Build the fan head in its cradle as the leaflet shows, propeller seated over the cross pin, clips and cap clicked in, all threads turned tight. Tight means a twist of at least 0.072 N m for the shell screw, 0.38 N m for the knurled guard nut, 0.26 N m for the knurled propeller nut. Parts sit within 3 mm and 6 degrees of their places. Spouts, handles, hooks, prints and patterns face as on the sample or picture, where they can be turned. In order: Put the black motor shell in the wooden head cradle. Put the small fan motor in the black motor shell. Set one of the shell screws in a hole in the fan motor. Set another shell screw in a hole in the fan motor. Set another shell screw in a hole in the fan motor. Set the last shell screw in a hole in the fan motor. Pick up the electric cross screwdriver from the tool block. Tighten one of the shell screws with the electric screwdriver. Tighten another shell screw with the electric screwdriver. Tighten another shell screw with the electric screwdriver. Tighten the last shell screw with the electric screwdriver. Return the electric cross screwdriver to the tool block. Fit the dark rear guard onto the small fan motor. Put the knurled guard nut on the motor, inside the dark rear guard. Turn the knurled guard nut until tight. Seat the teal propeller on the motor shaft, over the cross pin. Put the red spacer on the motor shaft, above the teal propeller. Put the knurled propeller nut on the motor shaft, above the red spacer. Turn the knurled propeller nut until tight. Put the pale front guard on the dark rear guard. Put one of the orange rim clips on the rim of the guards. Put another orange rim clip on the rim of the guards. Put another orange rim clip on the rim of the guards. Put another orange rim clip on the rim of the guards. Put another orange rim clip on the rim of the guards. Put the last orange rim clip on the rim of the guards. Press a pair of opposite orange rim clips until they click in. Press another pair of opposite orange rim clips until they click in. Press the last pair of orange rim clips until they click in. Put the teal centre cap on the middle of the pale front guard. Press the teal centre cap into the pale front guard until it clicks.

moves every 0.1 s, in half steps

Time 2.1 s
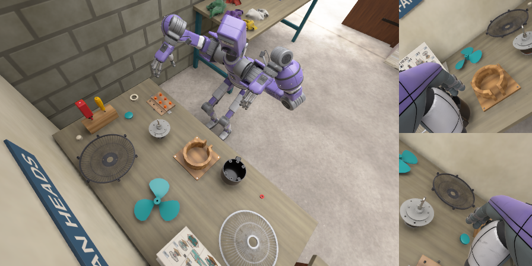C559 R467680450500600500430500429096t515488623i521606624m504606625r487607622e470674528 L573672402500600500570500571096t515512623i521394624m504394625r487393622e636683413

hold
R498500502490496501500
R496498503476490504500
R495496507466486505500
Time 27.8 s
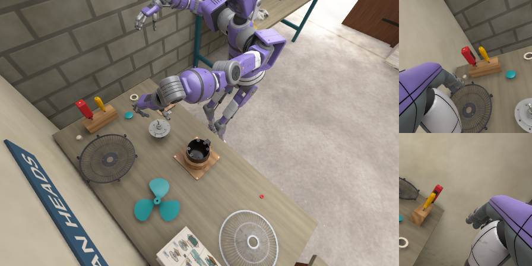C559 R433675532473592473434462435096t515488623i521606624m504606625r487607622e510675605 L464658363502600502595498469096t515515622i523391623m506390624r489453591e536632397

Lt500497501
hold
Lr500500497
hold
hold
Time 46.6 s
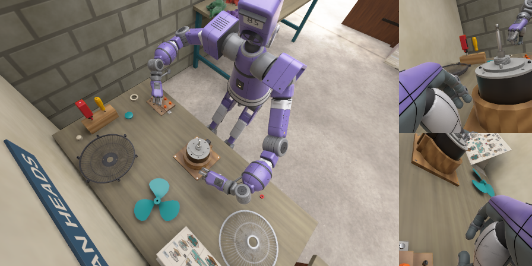C559 R453734437485598484523488403010t517529607i518565608m506543575r490541566e489683529 L528736328474583550589540480045t515484624i524423626m506423626r490460566e606699352

R508598499512468510500t500496500i500499500m500501500r500499500
R506576499507476509500t500501500
R502550500505484507500t501509498i501494498m500500498r500500499
R500524500503492504500t500501500i500501500m500499500r500501500
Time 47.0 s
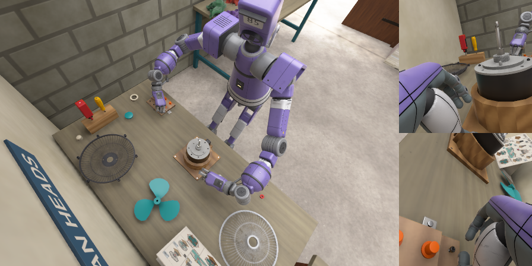C559 R454753437481597488543497410008t518530606i518562607m506544574r490540566e489691523 L528738328474582551589540480045t515484624i524423626m506423626r490460566e605699352

R500504500t500500501
Rm500500501r500500501
hold
hold
R500512500
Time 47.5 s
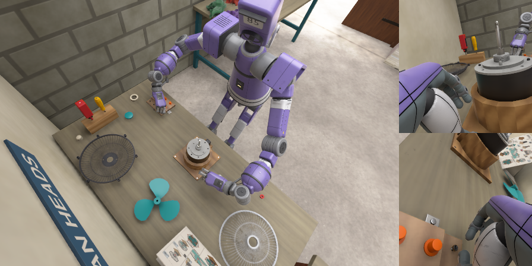C559 R454754437481597488544497410008t518530607i518564607m506543574r490540566e489691522 L528738328475582551589540480045t515484624i524423626m506423626r490460566e605699352

R502524500t500503499i500498500
R504530499t500505499i500496500
R504524499i500496501
R502516502t500503500i500496500
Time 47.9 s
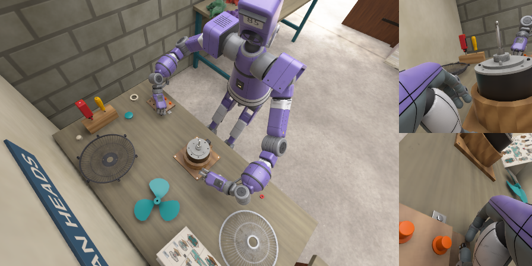C559 R455759437481597488544497410003t518534606i518561608m506543574r490540566e491694521 L528738328475582551589540480045t515484624i524423626m506423626r490460566e605699352

Ri501495500
Rt500501500i501495500
Rt500502500i501496500
Rt500499500i499500500
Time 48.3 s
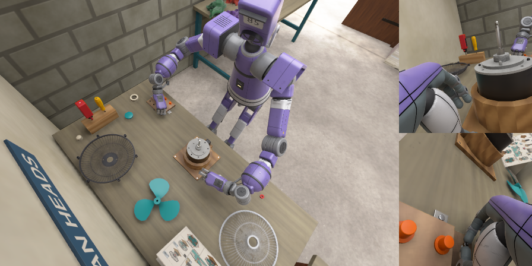C559 R455759437481597487544497410000t518535606i519556608m506543574r490540566e491694521 L528738328475582551589540480045t515484624i524423626m506423626r490460566e605699352

Rt500499499m500500498r500500498
Rr500500497
Rt500501500i500499500m500500497
Ri500498500
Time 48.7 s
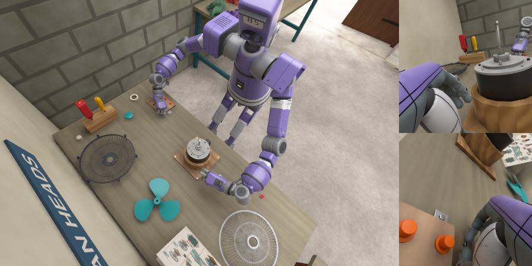C559 R455759437481597488544497410001t517534606i519557607m506543572r490540563e491694521 L528738328475582551589540480045t515484624i524423626m506423626r490460566e605699352

hold
Rr500500499
R500500500
R500486500
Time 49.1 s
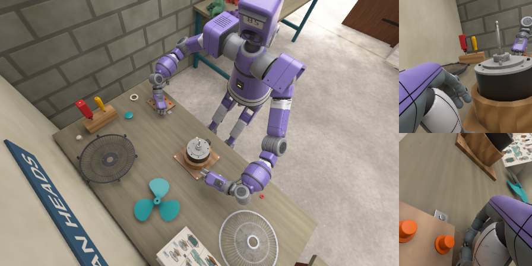C559 R455759437481597488544497410000t517535606i519556607m507543571r490540563e491694521 L528738328475582551589540480045t515484624i524423626m506423626r490460566e605699352

R500472500
R500476500
hold
R500498500
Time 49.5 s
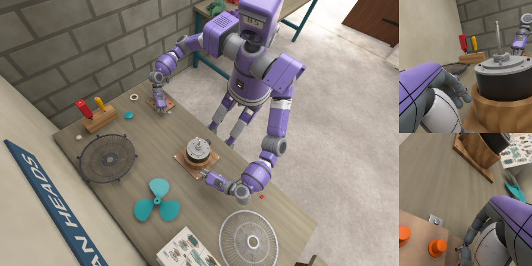C559 R455756437481597488544497410000t517535606i519556608m507543571r490540562e490692522 L528738328475582551589540480045t515484624i524423626m506423626r490460566e605699352

hold
R501496496
R516488473500504500500
R530476447498508500500
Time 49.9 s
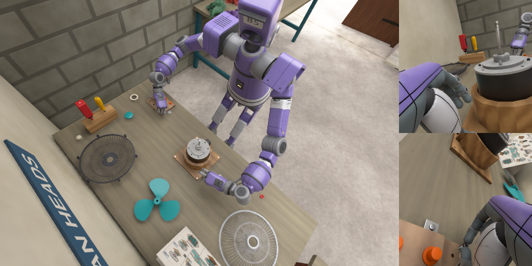C559 R457754434481597488543497410000t517535606i519556608m507543571r490540562e490692522 L528738328475582551589540480045t515484624i524423626m506423626r490460566e605699352

R545466424498512498500
R552464413498514498500
R555464407496516499500
R557466405496516499500
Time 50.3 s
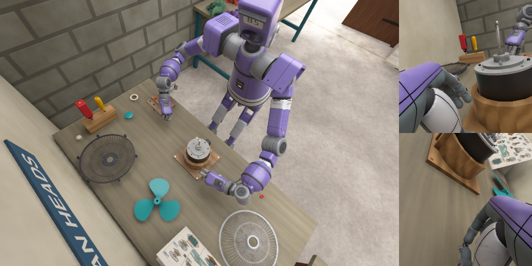C559 R466748418480597488535496406000t517535606i519556608m507543571r490540562e490698515 L528738328475582551589540480045t515484624i524423626m506423626r490460566e605699352

R557464407496514499500
R553464409498514498500
R553464409498514498500
R555462407496514499500e522546406
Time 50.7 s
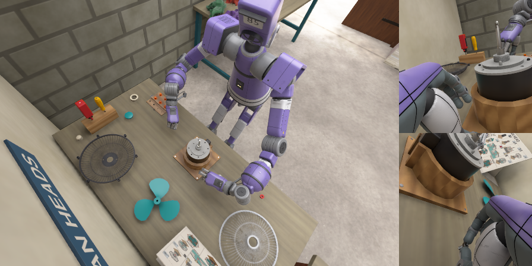C559 R478739397480597488524493403000t517535606i519556608m507543571r490540562e491707499 L528738328475582551589540480045t515484624i524423626m506423626r490460566e605699352

R555460407496514501500
R555460409496514501500
R555458409498514500500
R553458409498514498500
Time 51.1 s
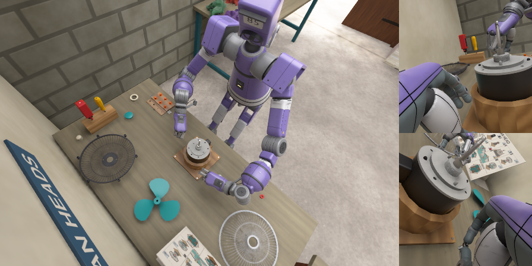C559 R489731378479597489514492401000t517535606i519556608m507543571r490540562e496714478 L528738328475582551589540480045t515484624i524423626m506423626r490460566e605699352

R555460409496516499500
R553466411496514501500e522496402
R545478424498512500500e501482423
R536492440498510500500e486476445
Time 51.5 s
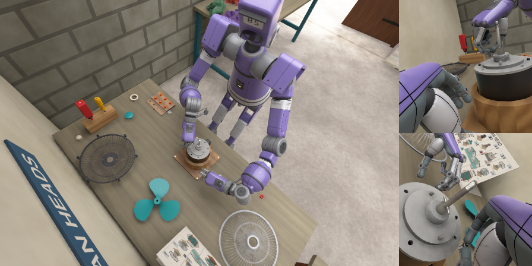C559 R499725361478597489504490401000t517535606i519556608m507543571r490540562e500713458 L528738328475582551589540480045t515484624i524423626m506423626r490460566e605699352

R519500467e488484473
Rt500502499
L500500500
hold
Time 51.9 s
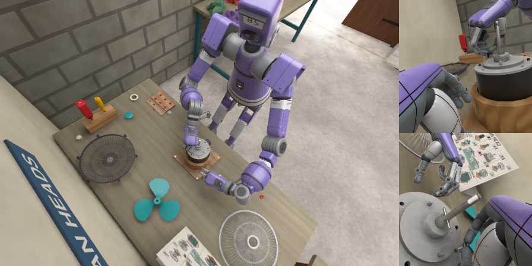C559 R501725359478597489502489401000t517535606i519556608m507543571r490540562e498711454 L528738328475582551589540480045t515484624i524423626m506423626r490460566e605699352

hold
hold
R498506500498500500500
R496512501
R496516501498500500500
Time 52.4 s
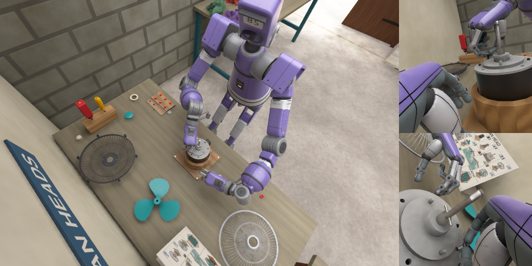C559 R500727359478597488503488401000t517535606i519556608m507543571r490540562e498712455 L528738328475582551589540480045t515484624i524423626m506423626r490460566e605699352

R498514500
hold
hold
hold
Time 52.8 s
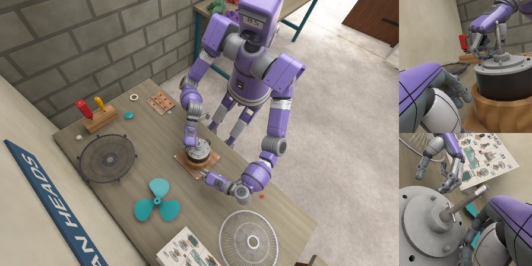C559 R500728359478597488503488401000t517535606i519556608m507543571r490540562e499712456 L528738328475582551589540480045t515484624i524423626m506423626r490460566e605699352

R502502498
R502504498
hold
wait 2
R500502500
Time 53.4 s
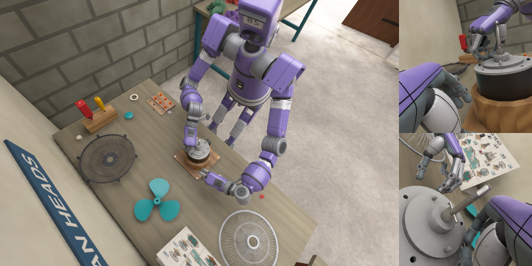C559 R500729358478597487503488401000t517535606i519556608m507543571r490540562e499712456 L528738328475582551589540480045t515484624i524423626m506423626r490460566e605699352

R500504500
Rt500501500i500499500
Rt500499500i500501500
Rt500498500i500502500
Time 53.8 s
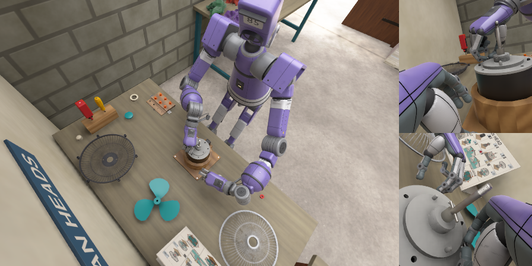C559 R501729358478597487503488401000t517535606i519556608m507543571r490540562e499712457 L528738328475582551589540480045t515484624i524423626m506423626r490460566e605699352

Rt500497500
Rt500496501i500503500
Rt500494502i499506500m500500501r500500501
Rt500494502m500500502r500500502
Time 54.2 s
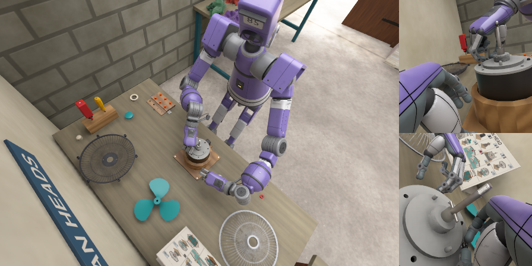C559 R500729358478597487503488401005t517532606i518560608m506543571r490540562e499712456 L528738328475582551589540480045t515484624i524423626m506423626r490460566e605699352

Rt500494501m500500503r500500503
hold
R498498502t501496501
R497480507500498500500r500500501
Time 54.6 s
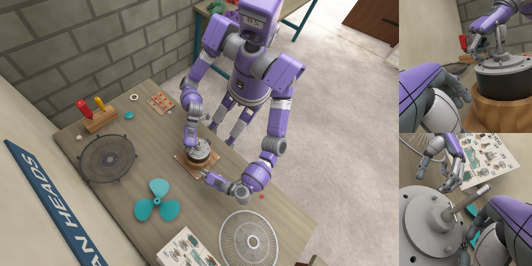C559 R500729358478597488503488401011t517528606i518564608m507543574r490540565e499712456 L528738328475582551589540480045t515484624i524423626m506423626r490460566e605699352

R488462516500494500500
R468476543502482500500t500503500
R444508573502470500500t500504500
R433530591502464500500
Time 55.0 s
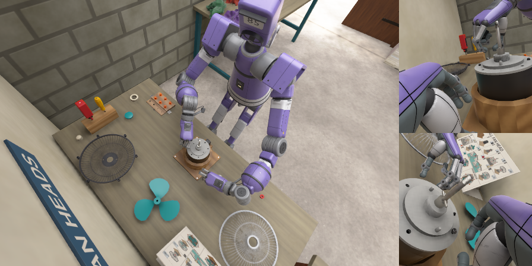C559 R496725364479597487511489401011t518527607i518564608m507543574r490540566e492710464 L528738328474582551589540480045t515484624i524423626m506423626r490460566e605699352

R431534595502464500500m500500501
R435532591504464501500
R433534591504464501500
R431534593504464501500
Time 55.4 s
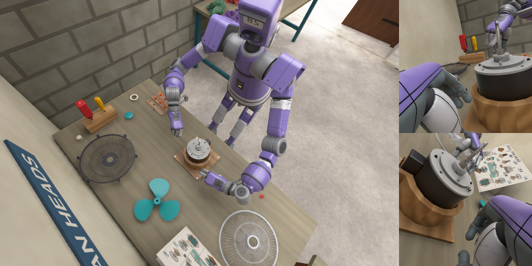C559 R481732385482597483539491408009t518530607i518564608m507543574r490540566e482703486 L528738328474582551589540480045t515484624i524423626m506423626r490460566e605699352

R431534593504464499500
R435532591502464500500
R433534593502462502500
R434532589502464502500
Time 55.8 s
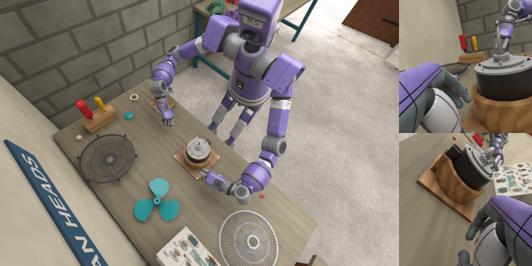C559 R467739404486597480561493421009t518530607i518564608m507543574r490540566e478694501 L528738328474582551589540480045t515484624i524423626m506423626r490460566e605699352

R433532591504462501500
R433532591504462501500
R435534593503462504500
R436534588503464504500
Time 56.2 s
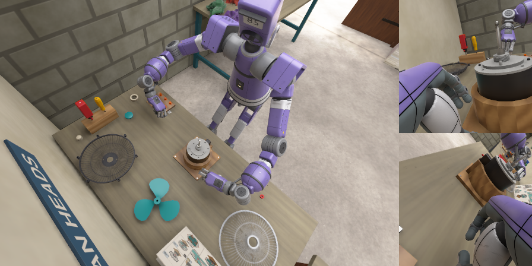C559 R456745420490597479577495437009t518530607i518564608m507543574r490540566e477689505 L528738328475582551589540480045t515484624i524423626m506423626r490460566e605699352

R438536586503464504500
R448538572502468502500
R464538556502476502500
R480524531502486502500
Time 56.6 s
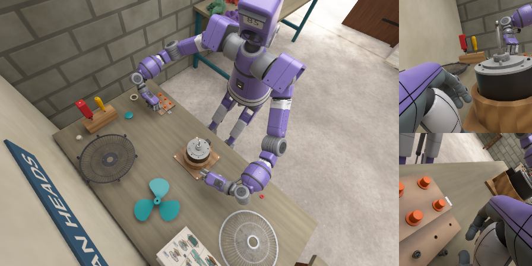C559 R443753438494597478590496458009t518530607i518564608m507543574r490540566e475689502 L528738328475582551589540480045t515484624i524423626m506423626r490460566e605699352

R496510511502494502500
hold
hold
R500514500
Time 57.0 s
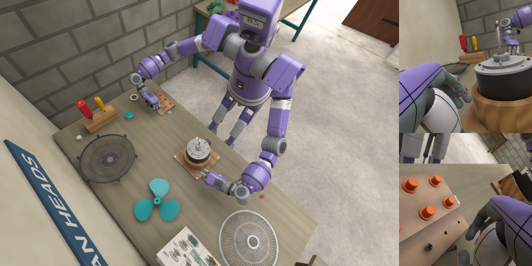C559 R443754439494597478592497460009t518530607i518564608m507543574r490540566e475689501 L528738328475582551589540480045t515484624i524423626m506423626r490460566e605699352

R500526502t499502500i500497500
R503530504t500504500i501495500
R503526504t500504500i501495500
R503516504t500504500i501495500
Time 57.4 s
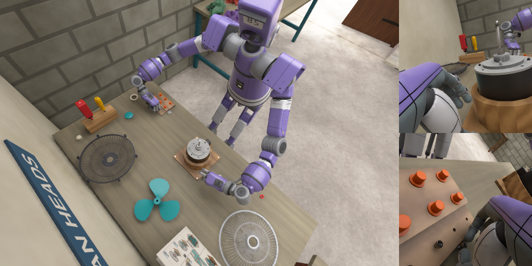C559 R443759440494597478592497460004t518533607i518560608m507543574r490540566e476691500 L528738328475582551589540480045t515484624i524423626m506423626r490460566e605699352

Ri500495500
Ri500496501
R498504502t500502499i500496500
Rt500499499i500500499m500500499r500500499
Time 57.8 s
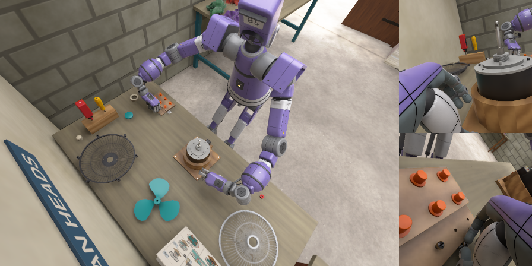C559 R443759440494597478592497460000t517535607i519556608m507543574r490540566e476691500 L528738328475582551589540480045t515484624i524423626m506423626r490460566e605699352

Rm500500498r500500498
Rt500501499i500499500m500500497
Rr500500498
Ri500498501m500500498
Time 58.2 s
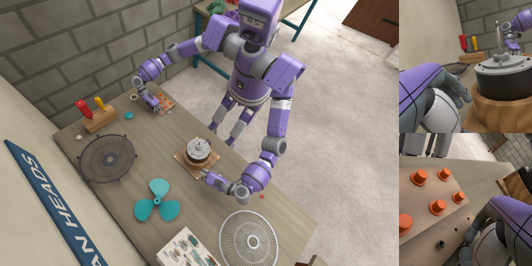C559 R443760440494597478592497460000t517535606i519556607m507543572r490540564e476691500 L528738328475582551589540480045t515484624i524423626m506423626r490460566e605699352

hold
hold
R498500502r500501499
R498486502
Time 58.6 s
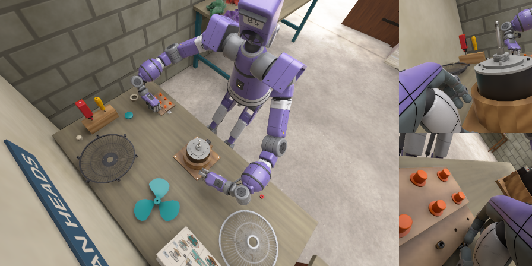C559 R443760440494597478592497460000t517535606i519556607m507543571r490540563e476691500 L528738328475582551589540480045t515484624i524423626m506423626r490460566e605699352

R498474502
R500476500
Ri500498499
R500498500
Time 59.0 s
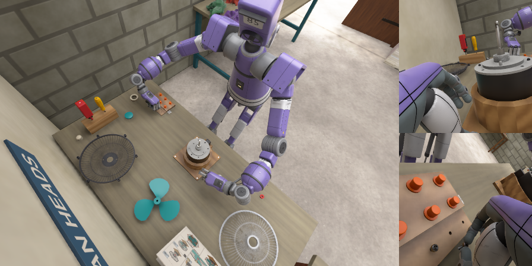C559 R443756440493597478592497460000t517535606i519555608m507543571r490541562e475689502 L528738328475582551589540480045t515484624i524423626m506423626r490460566e605699352

hold
hold
hold
R514484474500498500500
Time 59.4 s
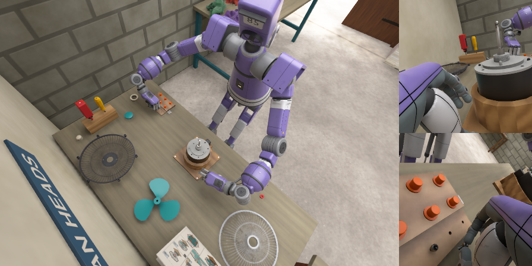C559 R443756440493597478592497460000t517535606i519555608m507543571r490541562e475689502 L528738328475582551589540480045t515484624i524423626m506423626r490460566e605699352

R529466447500494500500
R541456423498492500500
R546458414498492498500
R551460407498492498500
